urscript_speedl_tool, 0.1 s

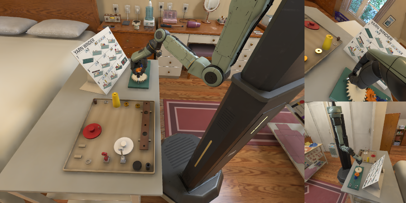R -61 519 777, -3 100 0, -100 -3 3, 4, tips 20 41 148, 21 73 150, 8 54 76, -13 52 67. Base. Camera 630, 4 70 71, 100 -5 0

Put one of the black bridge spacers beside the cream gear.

speedl(in_tool([0.000, 0.001, 0.019, 0.00, 0.00, 0.00]), a=5)
rq_move(255)
set_thumb([0.000, 0.000, 0.000])
set_index([0.000, 0.000, 0.000])
set_middle([0.000, 0.000, 0.000])
set_ring([0.000, 0.000, 0.000])
set_base([0.000, 0.000, 0.00])
